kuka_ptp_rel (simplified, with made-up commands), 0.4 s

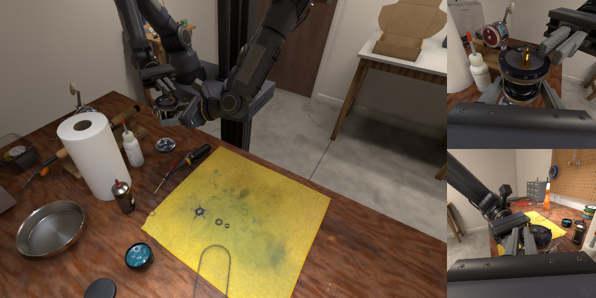R joints -11 33 12 124 123 46 7, 427 109 194, 36 93 -10, 93 -36 4, 9. L joints 26 26 10 115 62 55 42, 459 124 126, 30 -89 -34, -95 -32 0, 69. Torso joints 529. Base. Camera 898 632 594, -60 -41 -69, -56 83 0

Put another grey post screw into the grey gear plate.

R: PTP_REL {A1 -0.26, A2 -0.11, A3 -0.06, A4 0.02, A5 0.23, A6 -0.21, A7 -0.43}
R: GRIP(5.6)
L: GRIP(59.4)
